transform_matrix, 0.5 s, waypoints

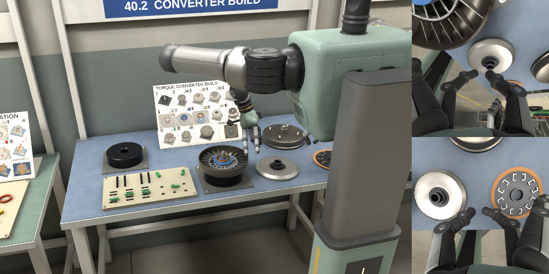R 370 -111 114, 30 -1 -95, 5 -100 3, 11, tips 0 -18 144, 23 100 132, 0 10 145, -23 100 131. L 405 112 118, -23 -30 -93, 84 -54 -3, 12, tips 0 18 145, 23 -101 130, 0 -11 146, -23 -103 129. Base. Camera -803 591 827, 86 -19 -47, -22 -97 -2
right matrix: 0.953 0.053 0.297 0.370 0.060 -0.998 -0.013 -0.111 0.296 0.031 -0.955 0.114; gripper: 0.011; thumb: 0.000 -0.018 0.144; index: 0.023 0.100 0.132; middle: 0.000 0.010 0.145; ring: -0.023 0.100 0.131
left matrix: 0.492 0.841 -0.226 0.405 0.788 -0.541 -0.295 0.112 -0.371 -0.033 -0.928 0.118; gripper: 0.012; thumb: 0.000 0.018 0.145; index: 0.023 -0.101 0.130; middle: 0.000 -0.011 0.146; ring: -0.023 -0.103 0.129
base: 0.000 0.000 0.000

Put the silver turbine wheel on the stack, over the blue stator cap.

right matrix: 0.730 0.570 0.377 0.361 0.521 -0.821 0.232 -0.039 0.442 0.027 -0.897 0.111; gripper: 0.012; thumb: 0.000 -0.016 0.145; index: 0.023 0.101 0.130; middle: 0.000 0.015 0.147; ring: -0.023 0.104 0.128
left matrix: 0.564 0.755 -0.334 0.420 0.676 -0.655 -0.338 0.068 -0.474 -0.035 -0.880 0.107; gripper: 0.013; thumb: 0.000 0.016 0.144; index: 0.023 -0.103 0.129; middle: 0.000 -0.015 0.146; ring: -0.023 -0.101 0.130
